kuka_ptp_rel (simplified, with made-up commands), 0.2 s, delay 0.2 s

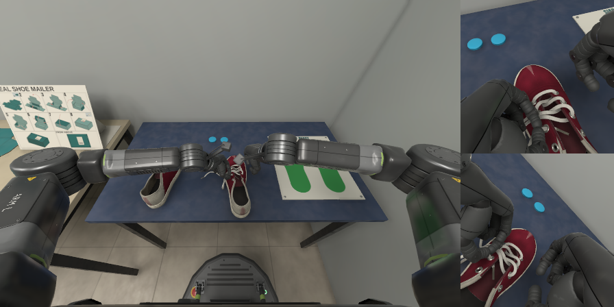R joints 79 40 -88 120 45 -73 69, 443 -77 124, -4 2 -100, 96 29 -3, 6, tips 18 32 106, 18 62 108, 6 44 74, -10 41 66, -21 39 59. L joints 77 35 -95 110 49 -53 100, 440 1 76, -22 -50 -84, -97 -1 26, 0, tips 18 -38 107, 20 -51 108, 6 -44 67, -10 -41 60, -22 -41 54. Torso joints 275. Base. Head 0 46. Camera 100 0 602, 66 0 -76, 0 -100 0

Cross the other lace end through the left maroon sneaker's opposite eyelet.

R: PTP_REL {A1 -1.29, A2 -4.84, A3 -1.60, A4 -1.32, A5 -3.38, A6 -5.39, A7 5.62}
R: GRIP(5.9)
L: GRIP(0.1)
